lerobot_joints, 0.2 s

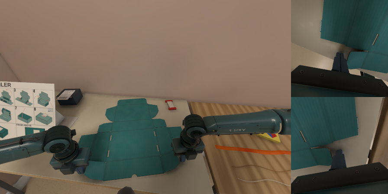R joints 81 56 -106 125 -108 74 -105, 340 -207 23, 0 0 -100, -3 -100 0, 0. L joints 75 56 -99 122 71 -77 67, 355 212 23, 1 0 -100, -3 -100 0, 0. Torso joints 322. Base. Camera 116 -13 526, 81 -12 -58, -14 -99 0
{"right_j1.pos": 80.8, "right_j2.pos": 55.8, "right_j3.pos": -106.2, "right_j4.pos": 125.0, "right_j5.pos": -108.4, "right_j6.pos": 73.9, "right_j7.pos": -105.4, "right_grip.pos": 0, "left_j1.pos": 74.9, "left_j2.pos": 56.4, "left_j3.pos": -98.6, "left_j4.pos": 122.4, "left_j5.pos": 70.9, "left_j6.pos": -76.8, "left_j7.pos": 66.9, "left_grip.pos": 0, "t1.pos": 321.6, "forward.pos": 0.0, "left.pos": 0.0, "turn_left.pos": 0.0}

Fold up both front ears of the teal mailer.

{"right_j1.pos": 80.9, "right_j2.pos": 53.9, "right_j3.pos": -105.7, "right_j4.pos": 125.1, "right_j5.pos": -108.0, "right_j6.pos": 74.7, "right_j7.pos": -103.4, "right_grip.pos": 0, "left_j1.pos": 74.8, "left_j2.pos": 54.3, "left_j3.pos": -98.3, "left_j4.pos": 122.3, "left_j5.pos": 70.8, "left_j6.pos": -77.5, "left_j7.pos": 68.6, "left_grip.pos": 5, "t1.pos": 321.6, "forward.pos": 0.0, "left.pos": 0.1, "turn_left.pos": 0.0}
